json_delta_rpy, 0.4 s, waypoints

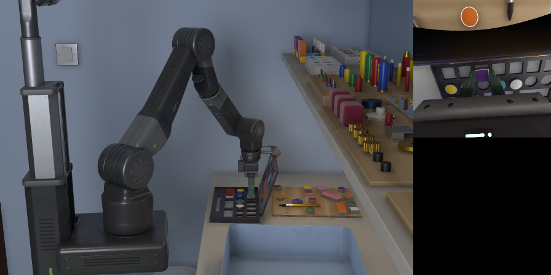R 462 312 39, 0 -1 -100, -14 -99 1, 27. Base. Camera 182 -1568 731, 7 97 -25, 100 -7 -2

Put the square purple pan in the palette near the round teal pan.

{"arm": {"position": {"x": 0.5, "y": 0.5, "z": -10.9}, "grip": 0.00}, "base": {"forward": -0.2, "left": 0.0, "turn_left": 0.0}}
